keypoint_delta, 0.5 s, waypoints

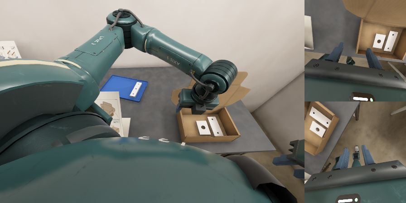R 369 346 51, 11 98 13, 77 -1 -64, 36. L 139 369 251, -6 97 22, 100 7 -6, 64. Base. Head 39 51. Camera 571, 0 78 63, 100 0 0

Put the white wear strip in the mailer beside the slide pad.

R500500500500500500500500500 L398435524504502488505504497 B500500500
